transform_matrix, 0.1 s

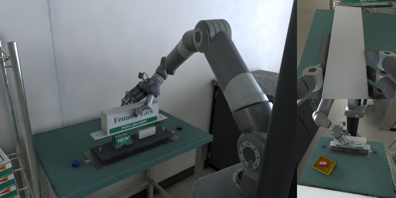R 669 111 180, -9 74 -67, 99 13 2, 52, tips 0 -40 176, 30 36 178, 0 36 178, -30 36 178. Camera -266 528 591, 83 -45 -33, -47 -88 1
matrix: -0.100 0.991 -0.088 0.669 0.659 0.132 0.740 0.111 0.745 0.016 -0.667 0.180; gripper: 0.052; thumb: 0.000 -0.040 0.176; index: 0.030 0.036 0.178; middle: 0.000 0.036 0.178; ring: -0.030 0.036 0.178

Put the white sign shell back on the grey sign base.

matrix: -0.099 0.990 -0.099 0.653 0.660 0.140 0.738 0.103 0.745 0.007 -0.667 0.157; gripper: 0.037; thumb: 0.000 -0.020 0.171; index: 0.030 0.025 0.176; middle: 0.000 0.025 0.176; ring: -0.030 0.025 0.176
